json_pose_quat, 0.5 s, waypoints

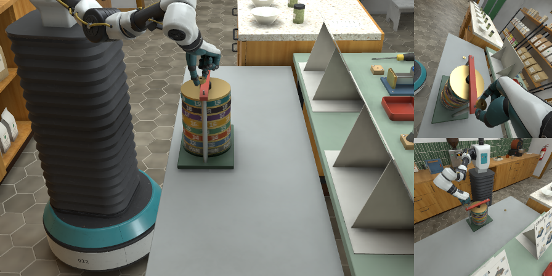R 569 -409 304, 0 1 -100, 37 93 1, 11, tips 15 30 124, 15 66 125, 7 45 62, -10 43 56, -22 42 51. Base. Camera 832 -1593 878, -17 83 -54, 98 19 -2
{"arm": {"position": [0.569, -0.409, 0.304], "rotation": [0.001, -0.186, -0.982, -0.005], "gripper": 0.011, "thumb": [0.015, 0.030, 0.124], "index": [0.015, 0.066, 0.125], "middle": [0.007, 0.045, 0.062], "ring": [-0.010, 0.043, 0.056], "little": [-0.022, 0.042, 0.051]}, "base": [0.000, 0.000, 0.000]}

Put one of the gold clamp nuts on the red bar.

{"arm": {"position": [0.576, -0.404, 0.294], "rotation": [0.002, -0.160, -0.987, 0.000], "gripper": 0.000, "thumb": [0.017, 0.049, 0.117], "index": [0.018, 0.046, 0.119], "ring": [-0.010, 0.042, 0.056], "little": [-0.021, 0.041, 0.051]}, "base": [0.000, 0.001, -0.001]}
